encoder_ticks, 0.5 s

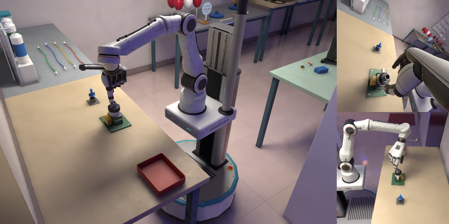R joints -3 11 91 -74 125 81, 521 -98 170, 0 1 -100, -54 -84 -1, 46, tips 21 20 176, 22 113 178, 9 62 105, -14 57 94, -30 55 85. Torso joints 404. Base. Camera 1058 938 866, -54 -62 -57, -76 65 1
2018,2169,3079,1210,3472,2975,46,21,20,176,22,113,178,9,62,105,-14,57,94,-30,55,85,404,0,0,2048

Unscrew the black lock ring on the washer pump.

2042,2215,3069,1237,3508,3064,46,21,20,176,21,113,178,9,61,106,-14,57,94,-29,56,85,404,0,0,2048
